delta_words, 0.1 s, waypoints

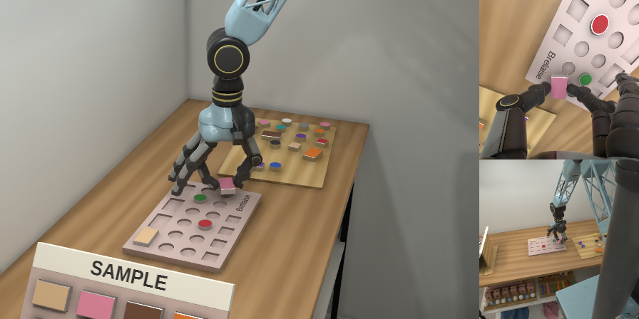R -11 638 1153, 1 100 0, -98 1 -19, 28, tips 0 -27 176, 30 107 169, 0 24 178, -30 108 169. Camera 694, 1 46 89, 100 -3 0

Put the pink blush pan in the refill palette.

R left 31 down 1 near 25 cw 7 close 15t500504498m500495499r500501499
